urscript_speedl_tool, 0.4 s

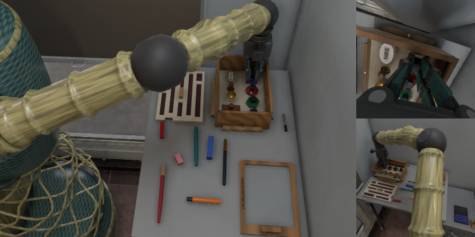R 229 1015 994, 0 100 0, 100 0 -7, 16. Camera 1074, -1 78 62, 100 1 0

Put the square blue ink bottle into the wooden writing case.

speedl(in_tool([0.000, 0.000, 0.013, 0.00, 0.00, 0.00]), a=5)
rq_move(255)
